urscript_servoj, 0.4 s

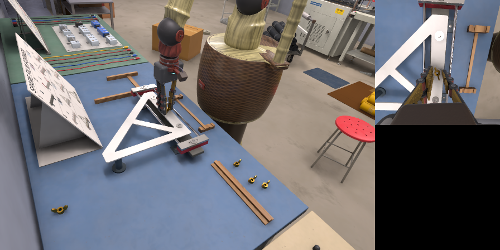R joints -24 12 45 101 -1 23 98, 440 183 90, -1 -1 -100, -96 -29 1, 26. Torso joints 318. Base. Camera 702 879 605, -36 -69 -63, -92 38 11
servoj([-0.4221, 0.2023, 0.7843, 1.7708, -0.0158, 0.3951, 1.7184])
rq_move(206)
set_torso([0.318])
set_base([0.000, 0.000, 0.0000])

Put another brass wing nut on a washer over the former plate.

servoj([-0.5031, 0.1299, 0.7531, 1.8150, -0.0104, 0.4494, 1.7138])
rq_move(196)
set_base([0.000, 0.000, -0.0001])
